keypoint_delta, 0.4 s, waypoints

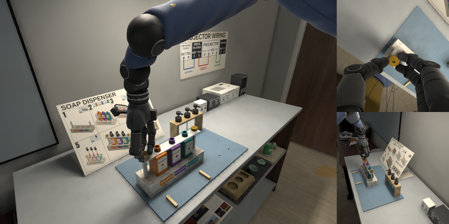R -90 353 460, -1 100 0, 21 0 98, 16, tips 0 -20 176, 15 20 178, -15 17 177. Base. Camera 1341, -1 42 91, 100 3 0

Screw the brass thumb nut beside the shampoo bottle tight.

R497501501490500524512500474t500513495i500488495m500490496 B500500500
